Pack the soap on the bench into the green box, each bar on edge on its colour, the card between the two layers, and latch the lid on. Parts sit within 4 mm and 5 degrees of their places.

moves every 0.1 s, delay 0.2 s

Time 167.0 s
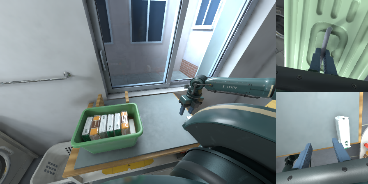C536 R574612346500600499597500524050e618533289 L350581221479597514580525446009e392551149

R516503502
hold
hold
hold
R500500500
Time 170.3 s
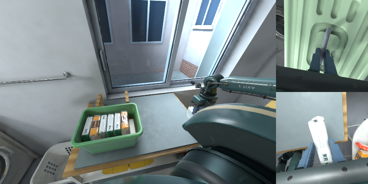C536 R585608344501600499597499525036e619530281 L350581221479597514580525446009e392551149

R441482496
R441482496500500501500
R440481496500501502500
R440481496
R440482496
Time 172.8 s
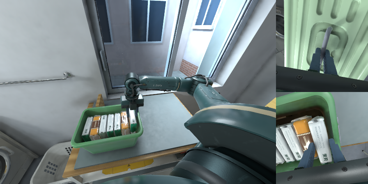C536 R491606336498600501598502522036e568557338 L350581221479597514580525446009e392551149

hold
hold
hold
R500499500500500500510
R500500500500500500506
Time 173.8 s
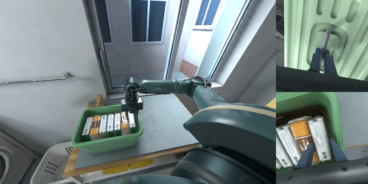C536 R490610336497600501597502522041e568559338 L350582221479597514580525446009e392551149

R464479496500500499500
R453484495500500498460
R449489494500500498460e443495506
R449492493501500499463e447493502
R451493493
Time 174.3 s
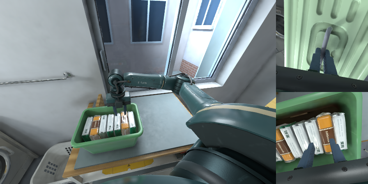C536 R473599334500600501598500522033e551557341 L350582221479597514580525446009e392551149

R459495495500500500500
R469497497
R481498498501500500500
hold
hold
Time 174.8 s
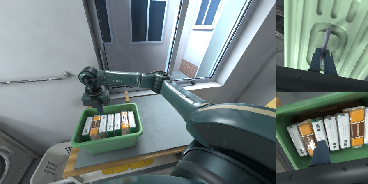C536 R451596331501600502598498522000e526554340 L350581221479597514580525446009e392551149

hold
R500500500
R500505499
R501514497
R501521496
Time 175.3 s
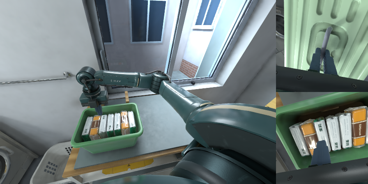C536 R450596330501600503598498522000e524553339 L350581221479597514580525446009e392551149

R501523496
R501521496
R501517497
R501513497
R501509499
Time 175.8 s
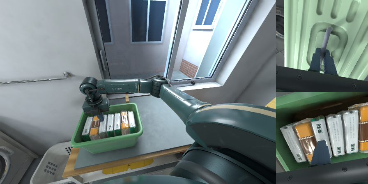C536 R450606328501600503598498522000e525558339 L350581221479597514580525446009e392551149

R500506500
R500506500
R500505500
hold
hold
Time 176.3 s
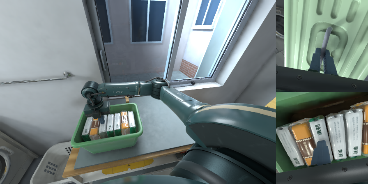C536 R450610328500600503598499522000e525561339 L350581221479597514580525446009e392551149

R500505502
R500505503
R500505505
hold
R502505501
R502505498
R503505496
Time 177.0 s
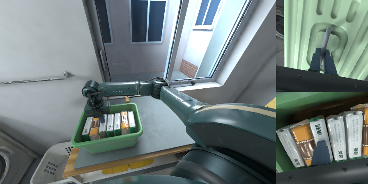C536 R450610329500600503598499522000e525561339 L350581221479597514580525446009e392551149

R503505495
R503505496
R502505496
hold
R501501497
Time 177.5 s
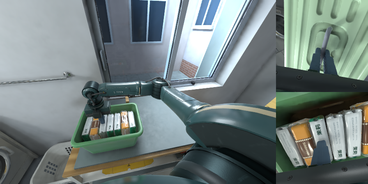C536 R451610328500600503598499522000e526561339 L350581221479597514580525446009e392551149

R499494498
R493489498
R484490496
R478493495
R477495495
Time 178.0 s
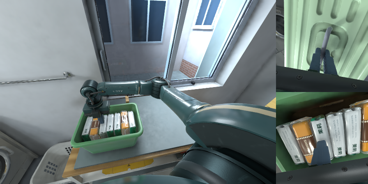C536 R450608327501600503598499522000e524560338 L350581221479597514580525446009e392551149

R483497497
R493499499
R499499500
hold
R500500500
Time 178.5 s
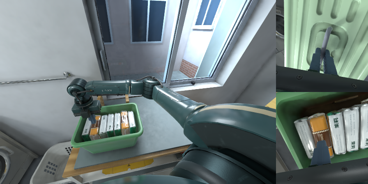C536 R441605325501600503598498522000e515558336 L350581221479597514580525446009e392551149

R500503500
R501509500
R501511500
R501509500
R500507500
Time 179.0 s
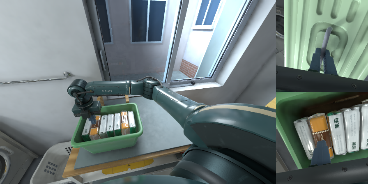C536 R441607325501600503598499522000e515559335 L350581221479597514580525446009e392551149

R500506500
R500505500
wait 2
R500505502
R500505504
R500505505
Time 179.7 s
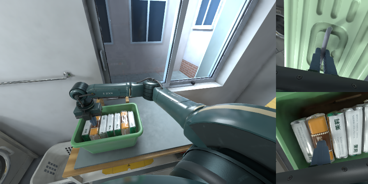C536 R441609325500600503598499522000e515560335 L350581221479597514580525446009e392551149

R500505506
R500505507
hold
R501505500
R502505497
